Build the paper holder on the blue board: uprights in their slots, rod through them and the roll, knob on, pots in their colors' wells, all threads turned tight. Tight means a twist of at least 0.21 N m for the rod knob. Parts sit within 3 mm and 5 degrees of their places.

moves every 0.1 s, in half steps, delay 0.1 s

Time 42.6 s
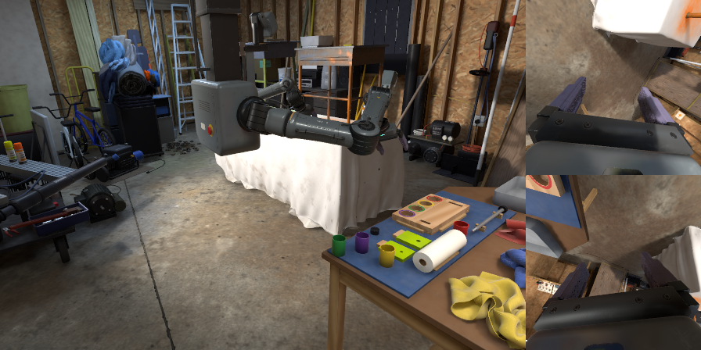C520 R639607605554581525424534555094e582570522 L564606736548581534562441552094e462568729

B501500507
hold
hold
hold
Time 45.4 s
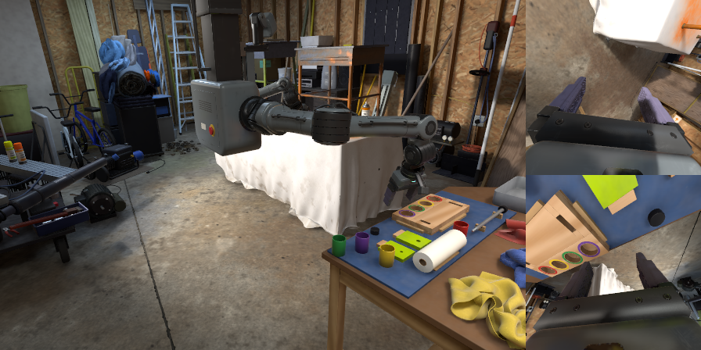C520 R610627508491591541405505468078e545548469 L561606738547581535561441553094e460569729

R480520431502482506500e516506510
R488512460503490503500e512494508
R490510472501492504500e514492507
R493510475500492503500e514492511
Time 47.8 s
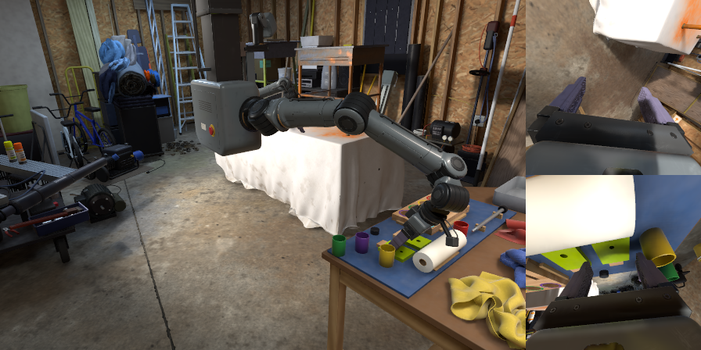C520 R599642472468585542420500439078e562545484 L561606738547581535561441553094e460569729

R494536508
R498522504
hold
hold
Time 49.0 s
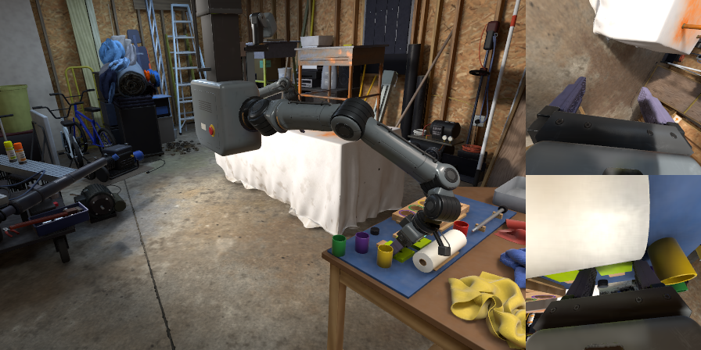C520 R597648473468585542420500440065e561547482 L561606738547581535561441553094e460569729

R500500500500500500490
hold
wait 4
R500472500
R500444500
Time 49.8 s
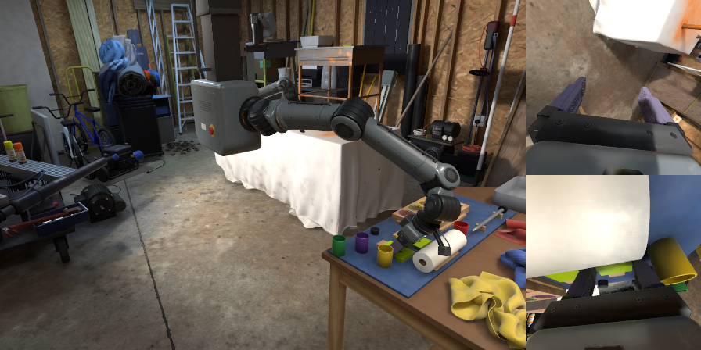C520 R597647473468585542420500440065e561546482 L561606738547581535561441553094e460569729

R505424503503496495500
R509420508507492489500
R514438514509488482500e472460484
R518462519511484476500e461472475
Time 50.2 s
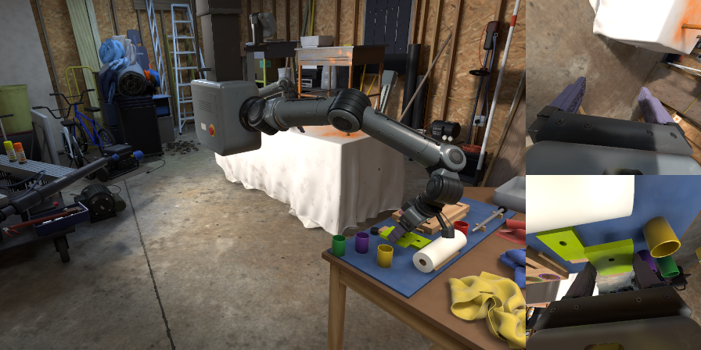C520 R599631474473586543423507437065e556537479 L561606738547581535561441553094e460569729

R519476520511482473500e458486470
R521482519510482471500e459492472
R521484519509482470500e457494473
R522484521509482470500
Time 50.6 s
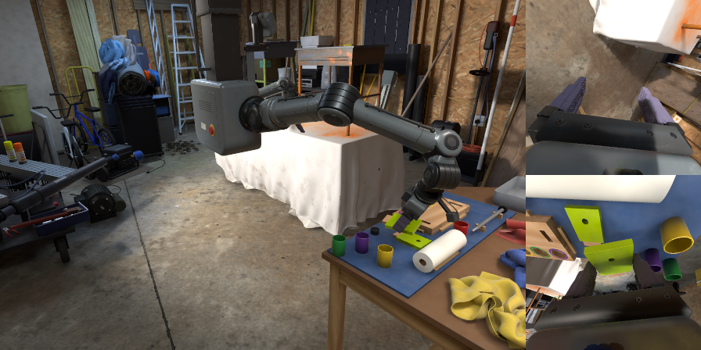C520 R604626479485587547436528428065e546535473 L561606738547581535561441553094e460568729

R524484519507482468500
R524484519506482467500
R524488519506482467500
R524490519506482467500
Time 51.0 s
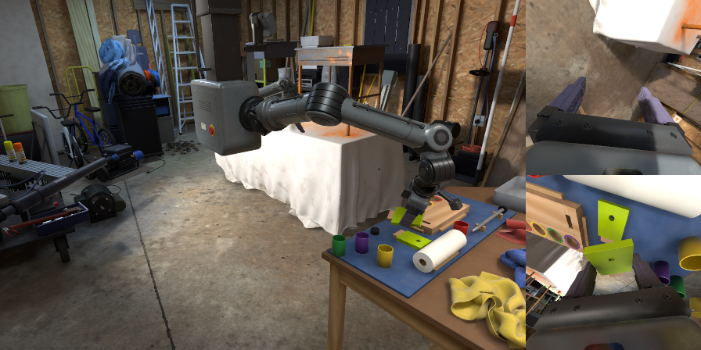C520 R609623484499586551456545423065e538534468 L561606738547581535561441553094e460569729

R525490521503482466500
R525490521501482466500
R524492519501484466500
R521494519501484466500
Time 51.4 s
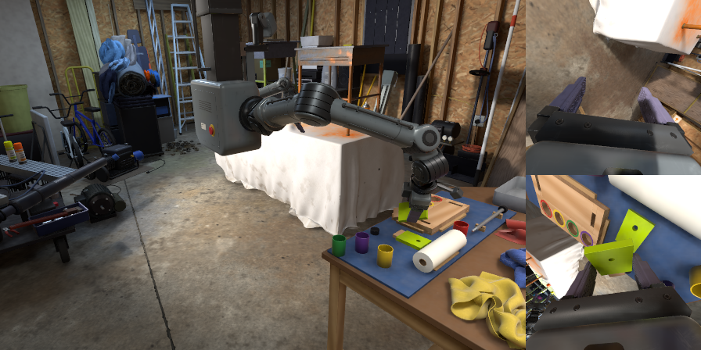C520 R614621488513583554480555419065e531533465 L561606738547581535561441553094e460569729

R522494521498484466500
R524494519496484467500
R524496519496484467500
R524498519495484465500
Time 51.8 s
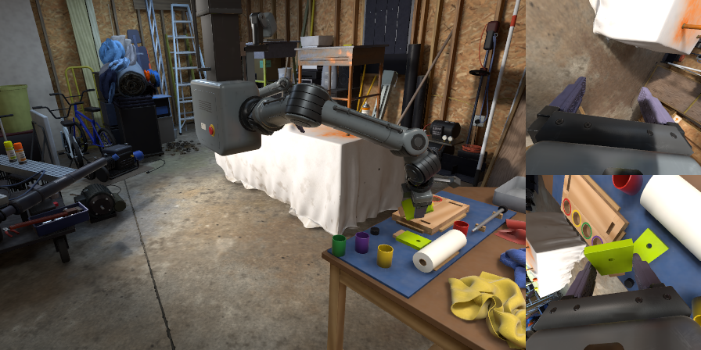C520 R619620493527579555506556417065e526534463 L561606738547581535561441553094e460569729

R522500518493484467500
R522500518493486467500
R522502521492486465500
R522502521489486465500
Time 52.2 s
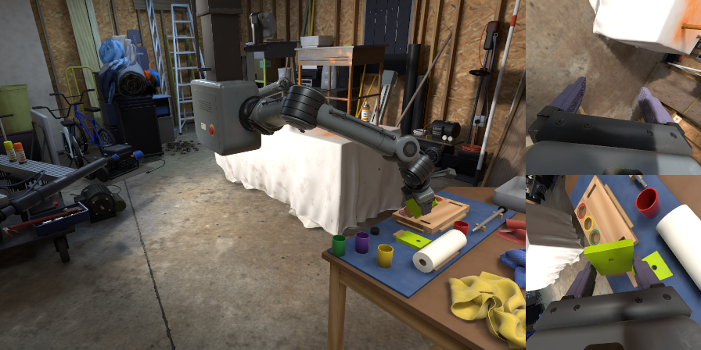C520 R624620497541572555529547417065e524535462 L561606738547581535561441553094e460569729

R522504518489488465500
R522506518488488466500
R524508519488488466500
R522510521486488467500
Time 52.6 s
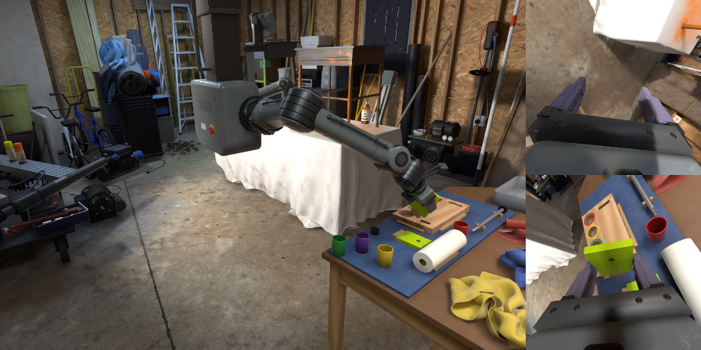C520 R629621502554565554548529417065e524537462 L561606738547581535561441553094e460569729

R521512519486490467500
R520516518485492469500
R517516514487494475500
R512514508490496482500
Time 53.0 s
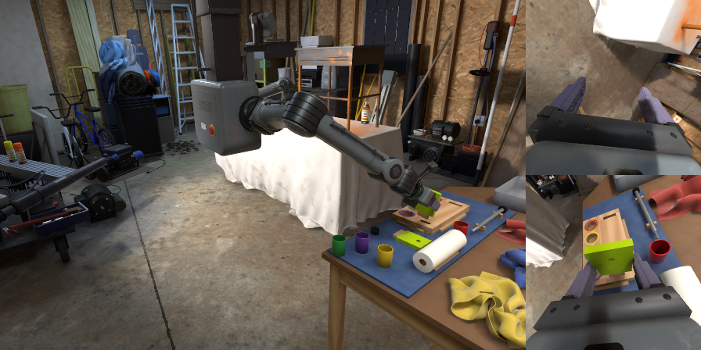C520 R634624506565556552559507419065e527540462 L561606738547581535561441553094e460569729

R507508505496496488500
hold
hold
hold
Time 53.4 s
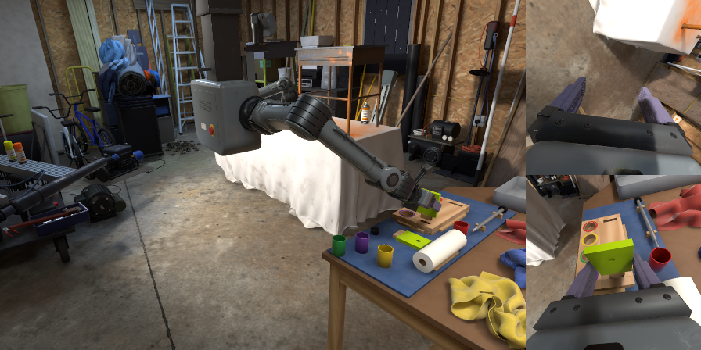C520 R635626507567553552561500420065e528541463 L561606738547581535561441553094e460569729

hold
R500512503
R499524506499500498500
R501526504
R500520503
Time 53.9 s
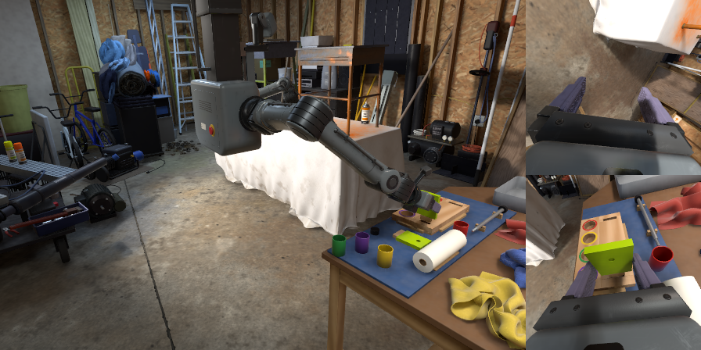C520 R635629507568553551561500420065e530543463 L561606738547581535561441553094e460569729

R500510500
hold
R500508500
hold
hold
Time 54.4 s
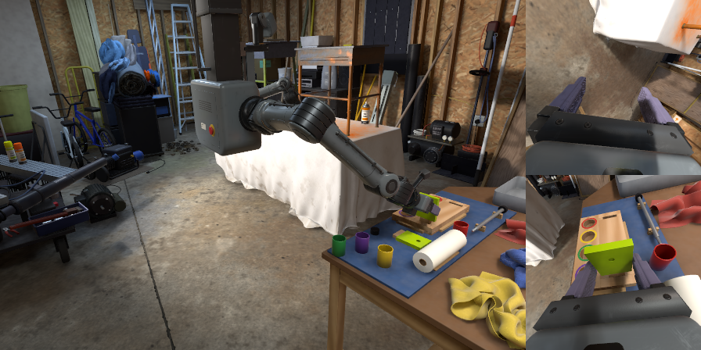C520 R635630508568552552561499421065e530543463 L561606738547581535561441553094e460569729

R502508499
R502504499
hold
hold
R499500498
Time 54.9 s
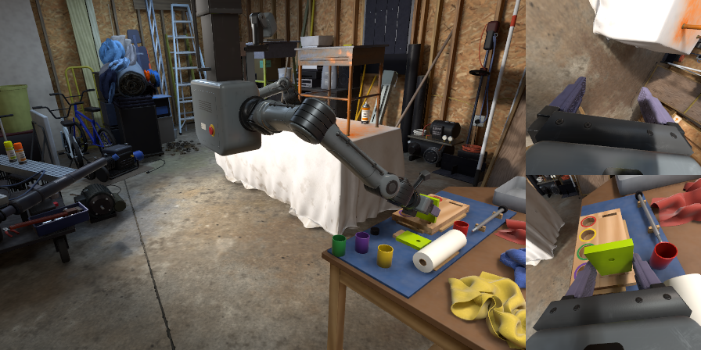C520 R635631508568553552561500421065e531543463 L561606738547581535561441553094e460569729

R497500500
R498498501
hold
R501500502
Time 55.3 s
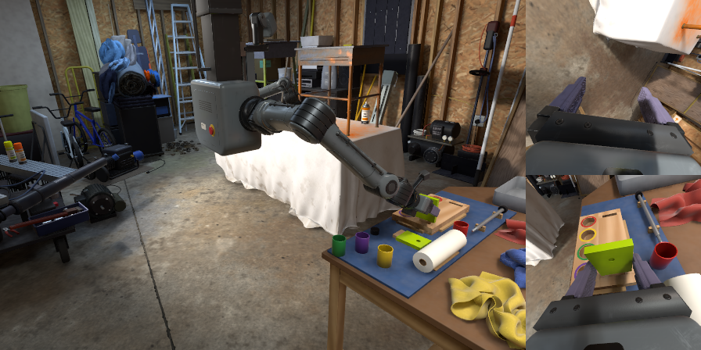C520 R635631508568553551561499420065e531543463 L561606738547581535561441553094e460569729

hold
R503500500
hold
R502500499
R500500497
hold
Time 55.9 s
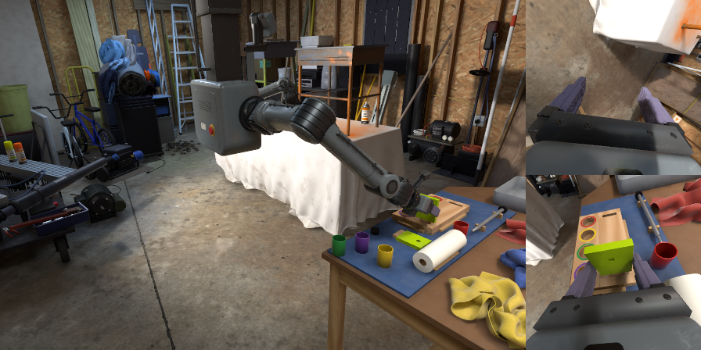C520 R635631508568553551561500420065e531543463 L561606738547581535561441553094e460569729

R500500500
hold
hold
R500510500
R500520500
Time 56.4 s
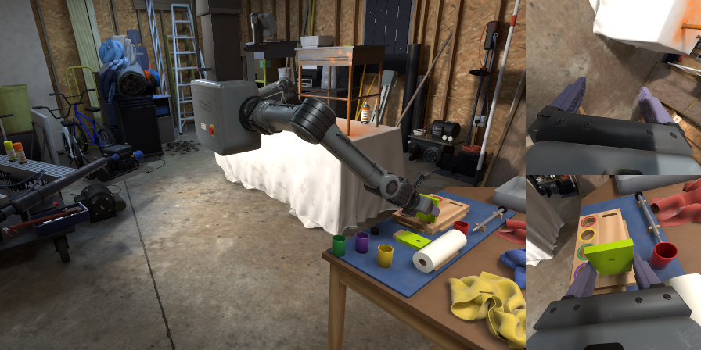C520 R635632508568553551561500420065e531544463 L561606738547581535561441553094e460569729

R500514500
R500504500
hold
hold
R500502500498500501513
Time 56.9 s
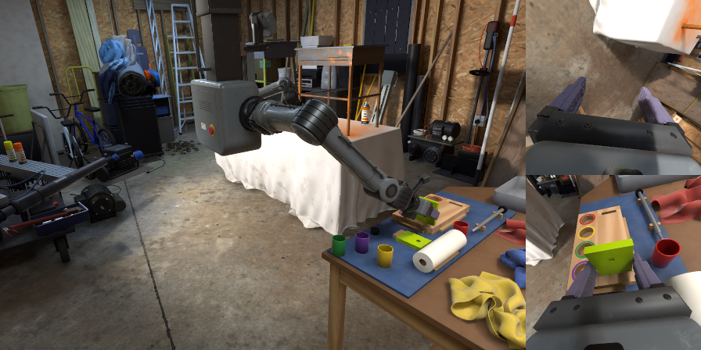C520 R635634508568552552561500420065e532544464 L561606738547581535561441553094e460569729

hold
hold
hold
hold
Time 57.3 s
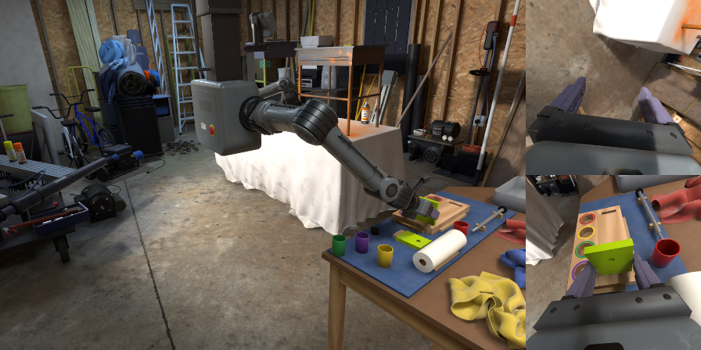C520 R635634508568553551561500420076e532544464 L561606738547581535561441553094e460569729

hold
hold
hold
R489486493e482494494
R479470484
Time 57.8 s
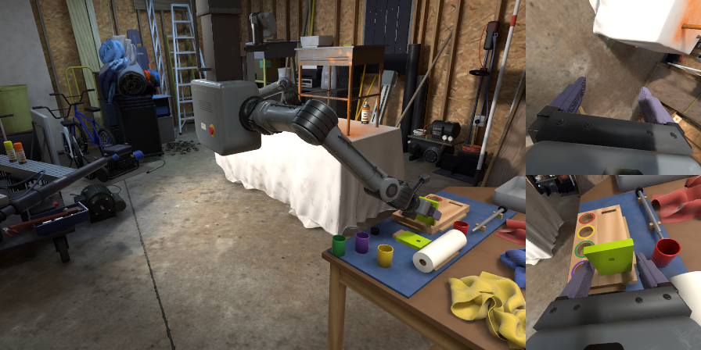C520 R634633507568553551561499421078e531544463 L561606738547581535561441553094e460568729

R470454476
R466444474
R472436479
R483436488
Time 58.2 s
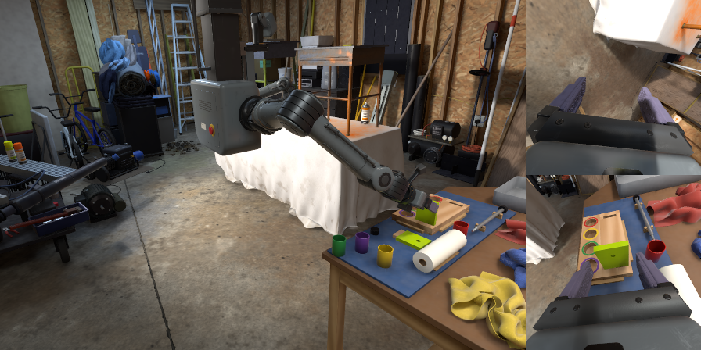C520 R627621502568553551560499420078e520535461 L561606738547581535561441553094e460568729

R492448496
R499462498
R500480500
hold
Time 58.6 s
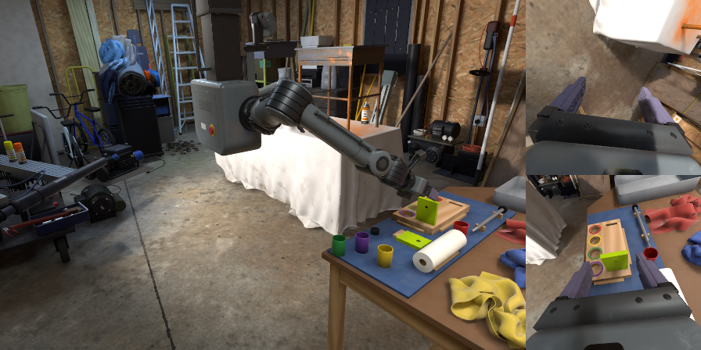C520 R626612501568553551561499420078e516531462 L561606738547581535561441553094e460568729

hold
hold
B501500505
B502500519
B504500535
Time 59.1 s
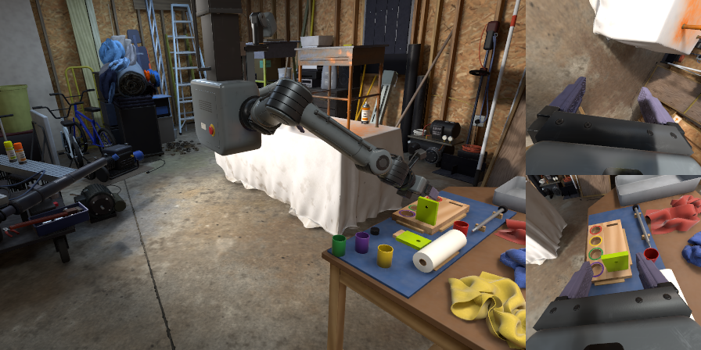C520 R627612503567553552562499421078e519531463 L559606739547581535561441554094e457568729

B505501544
B505501542
B502500528
hold
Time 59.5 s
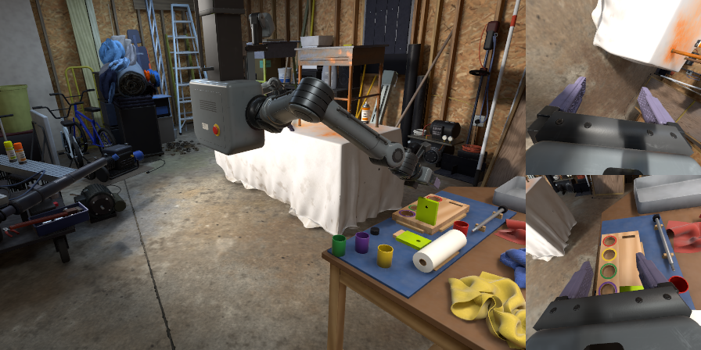C520 R638612526560553560571500430078e535531472 L542606752542581541554441561094e442568728

hold
hold
hold
hold
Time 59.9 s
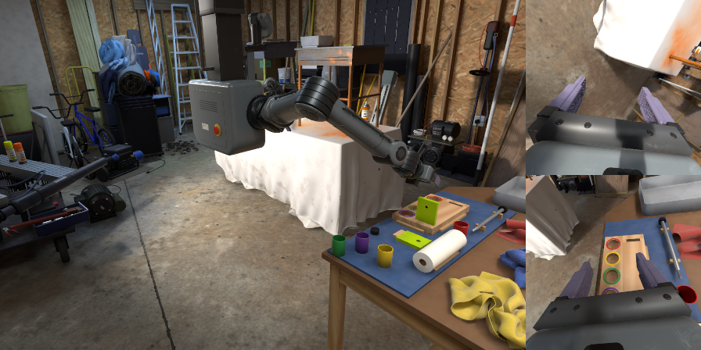C520 R639612526560553560571499430078e535531472 L541606751542581541553441561094e442568728

hold
hold
hold
hold
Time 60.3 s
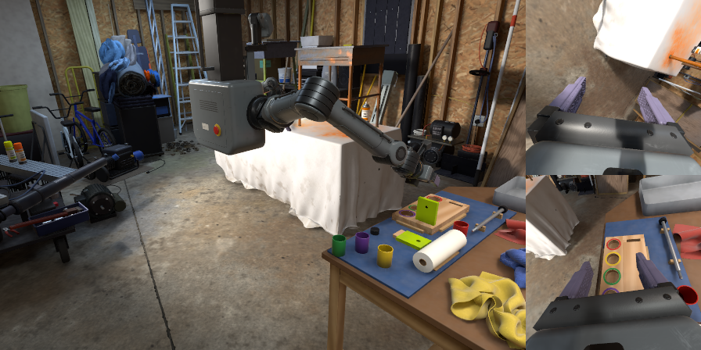C520 R639612526560553560571499430078e535531472 L541606751542581541553441561094e442568728

R496482495504502507500
R494464489507506518500
R493458482509508524500
R489458480511508530500
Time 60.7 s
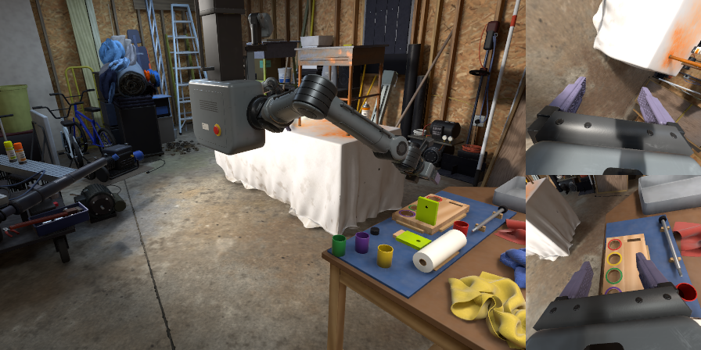C520 R638607525557556560569508428078e532527472 L541606751542581541553441561094e442568728

R488464479511510532500
R491470479511512532500
R489478480512512534500
R488482479509512534500
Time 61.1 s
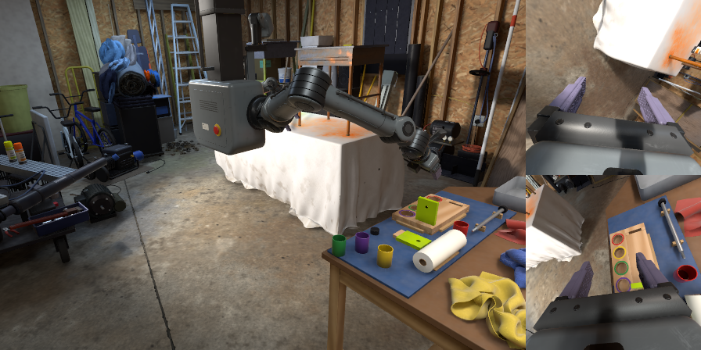C520 R635600520547564561558530424078e530524473 L541606751542581541553441561094e442568728

R488488479507512533500
R488492479507514533500
R488494479507514533500
R488496479507514533500
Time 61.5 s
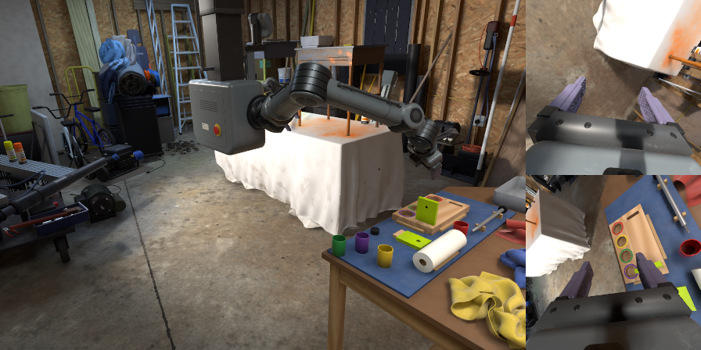C520 R633597515536571561540548421078e532521475 L541606751542581541553441561094e442568728

R489502478505516532500
R489506478504516533500
R488508479504516533500
R488510479501516533500
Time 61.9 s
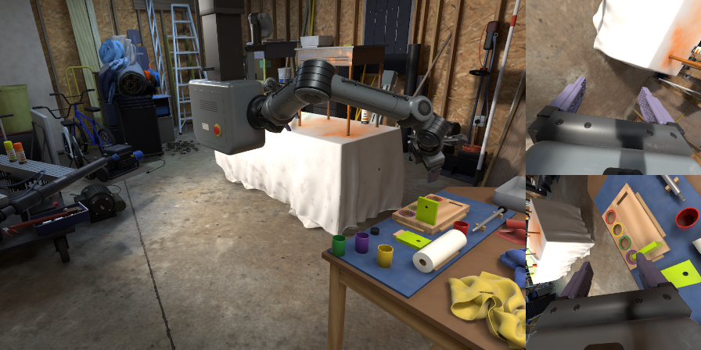C520 R630598510524576560516558420078e536520476 L541606751542581541553441561094e442568728

R488512479501516533500
R488516479501516533500
R488518479498516533500
R487520477497518531500
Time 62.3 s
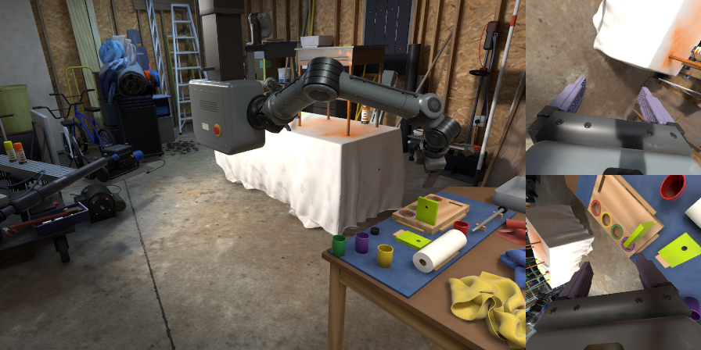C520 R627601506512580558491559420078e542519480 L541606751542581541553441561094e442568728

R488524479497518531500
R488528479495518532500
R489530478494518531500
R489532478494518531500
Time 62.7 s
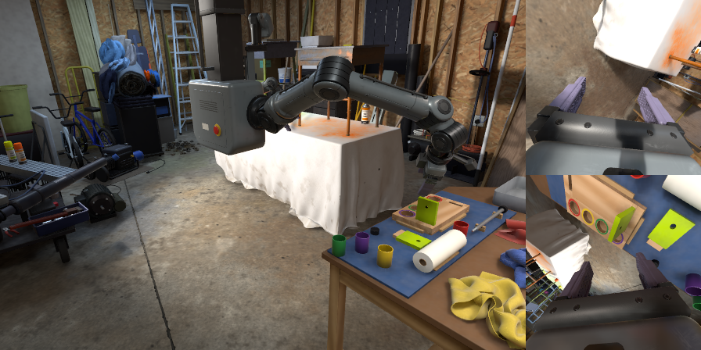C520 R625606501500584555466551421078e550520483 L541606751542581541553441561094e442568728

R487536477491520530500
R487540477491520530500
R487544477491518530500
R487548477490518529500
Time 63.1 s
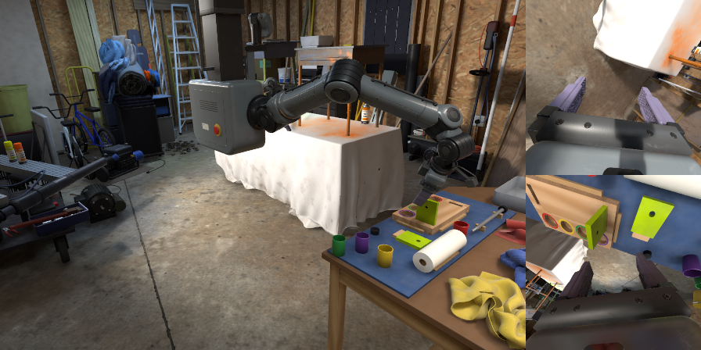C520 R622615495487585551443536426078e560524488 L541606751542581541553441561094e442568728

R489552478489520527500
R489558478487518529500
R488568479487518529500
R489572480487518526500
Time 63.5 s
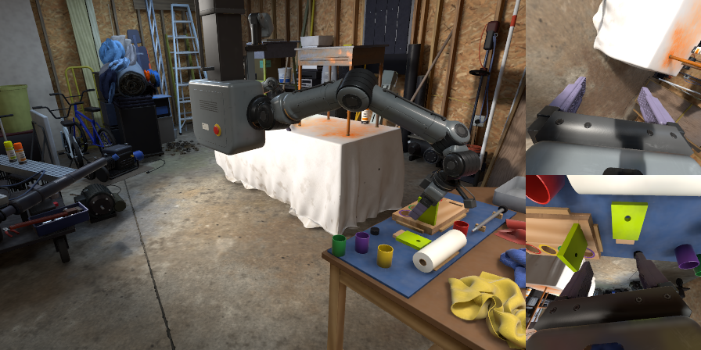C520 R619627490475585546428515433078e570532494 L541606751542581541553441561094e442568728

R489562483490514519500
R493548488492508512500
R498526494495504507500
R500508497
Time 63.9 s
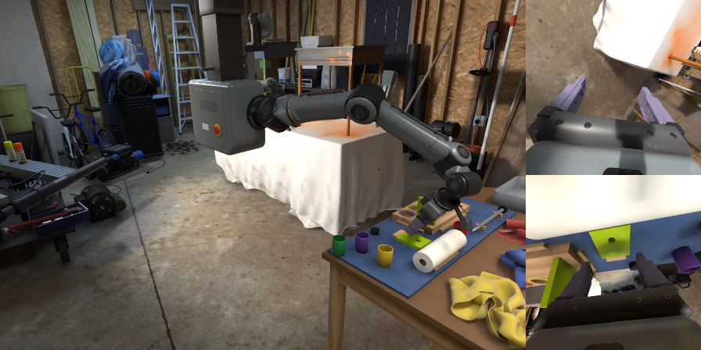C520 R617639487468585542421500439078e575540497 L541606751542581541553441561094e442568728

hold
hold
hold
R497518503
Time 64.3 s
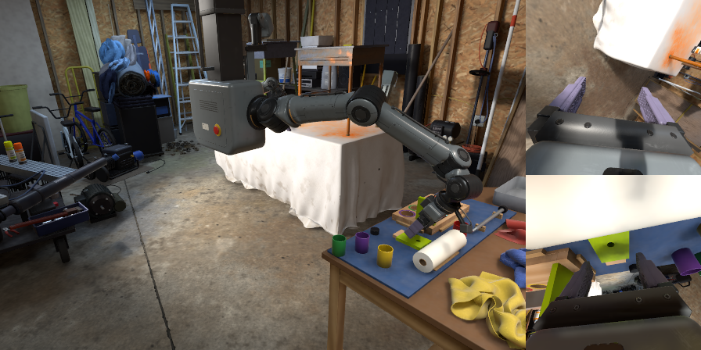C520 R618640487468585542420500440078e575540497 L541606751542581541553441561094e442568728

R495536504
R494540505
R497534505
R500520503
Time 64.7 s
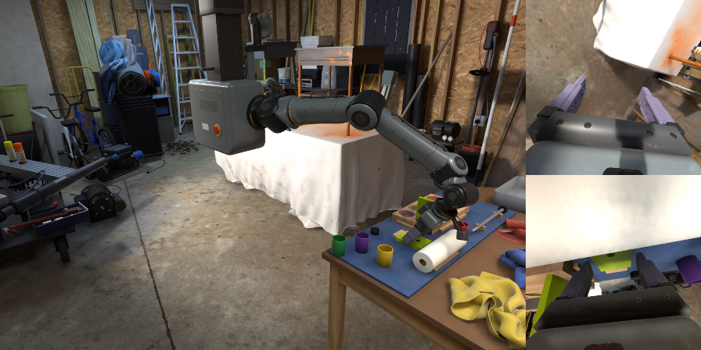C520 R616647488468585542420500439078e575545496 L541606752542581541553441561094e442568728

hold
hold
hold
R500500500500500500460
R498500501500500500460
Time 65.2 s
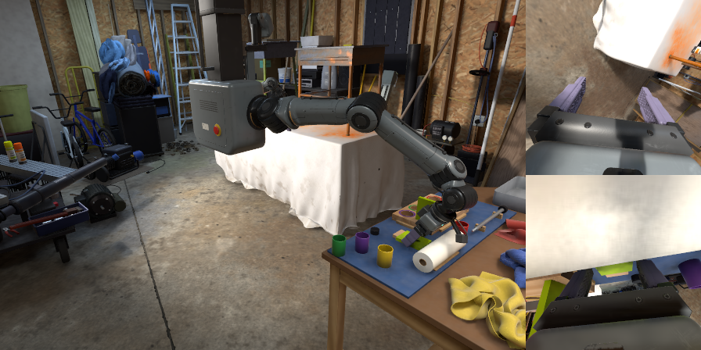C520 R617648488468585542420500440078e575545496 L541606751542581541553441561094e442568728

R500500500500500500460
hold
hold
R500500500499500498460
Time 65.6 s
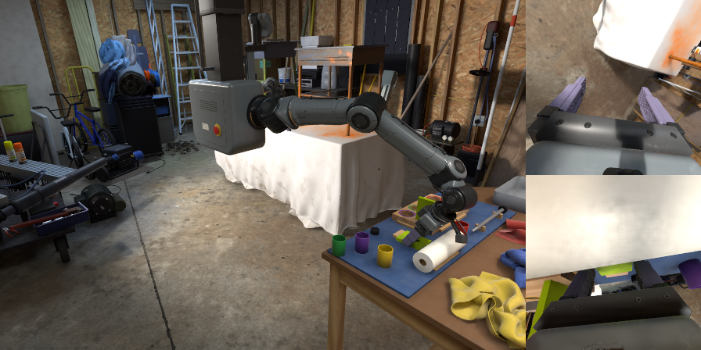C520 R617648488468585542420500440065e575545496 L541606751542581541553441561094e442568728

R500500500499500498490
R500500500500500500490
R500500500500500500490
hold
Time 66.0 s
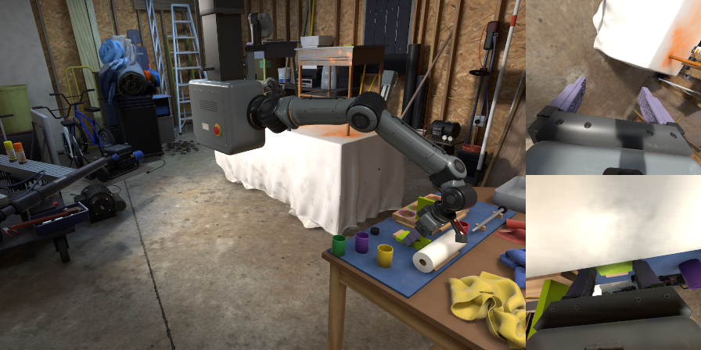C520 R617648488468585542420500440065e575545496 L541606752542581541553441561094e442568728

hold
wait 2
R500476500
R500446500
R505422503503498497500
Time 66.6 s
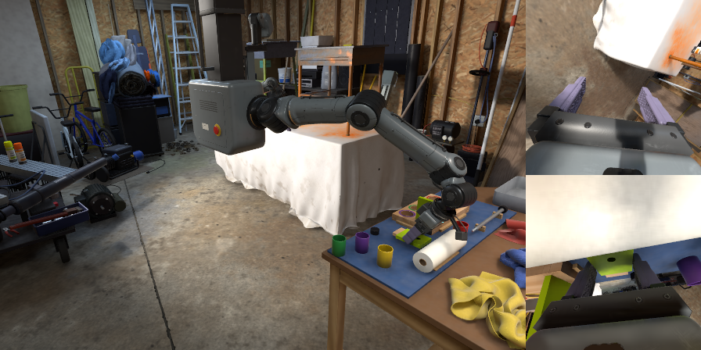C520 R617643488469585542420500440066e574541496 L541606752542581541553441561094e442568728

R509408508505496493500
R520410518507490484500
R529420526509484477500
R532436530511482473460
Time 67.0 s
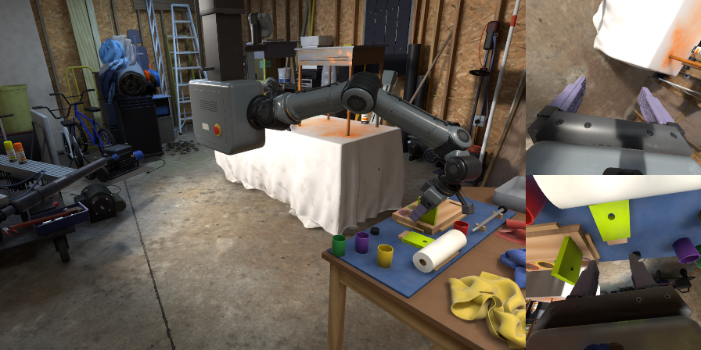C520 R621623492476586544426513434055e568528494 L541606751542581541553441561094e442568728

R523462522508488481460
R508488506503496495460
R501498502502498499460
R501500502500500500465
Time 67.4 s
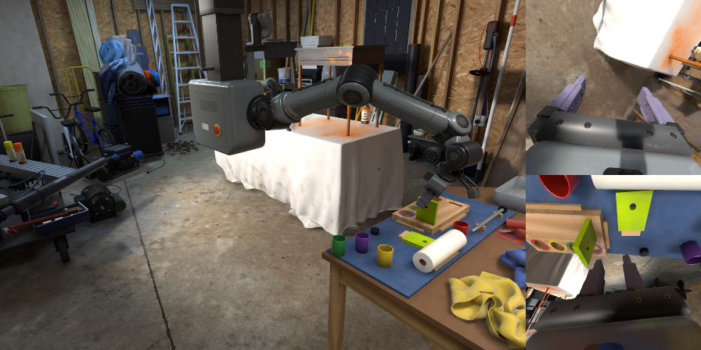C520 R624618495481587546431522431021e566525493 L541606752542581541553441561094e442568728

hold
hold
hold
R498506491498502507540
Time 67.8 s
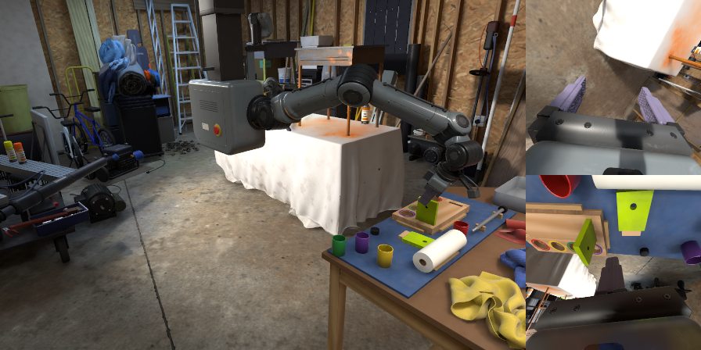C520 R624618495481587546431521431000e566525493 L541606751542581541553441561094e442568728

R496516483495504512540
R495540475493504516540
R493562472492504519540
R491572474492506519540
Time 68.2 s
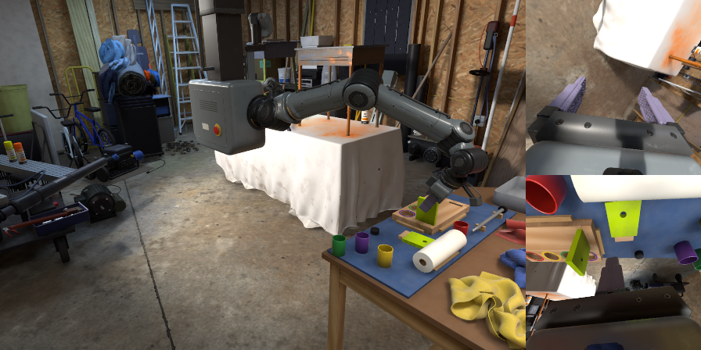C520 R623627490471586543427509432012e574532499 L541606751542581541553441561094e442568728

R494568479494504515540
R496556485495502509540
R497540490497502505537
R499520493
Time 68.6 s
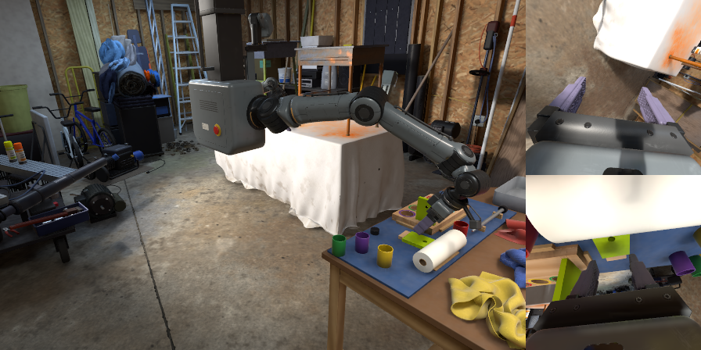C520 R622639486465584540425500434070e578543501 L541606752542581541553441561094e442568728

R500506497
hold
hold
hold
R498518501499500498500
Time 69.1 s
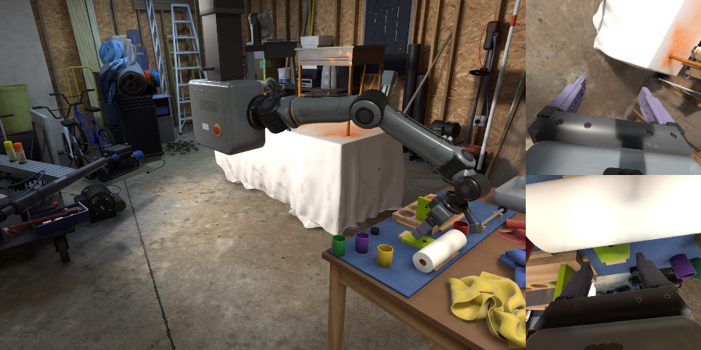C520 R622640486465585540425500434078e578543501 L541606751542581541553441561094e442568728

R497536503
R495540504
R495532504
R497518503
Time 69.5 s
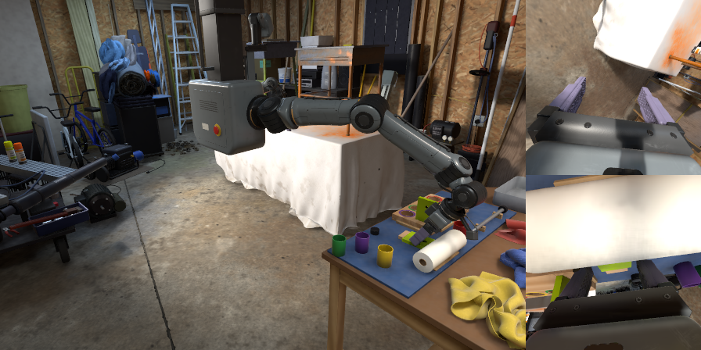C520 R621647487465585540425500434078e578547500 L541606752542581541553441561094e442568728

R500506500
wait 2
R500500500500500500460
R500500500500500500460
R501500502500500500460
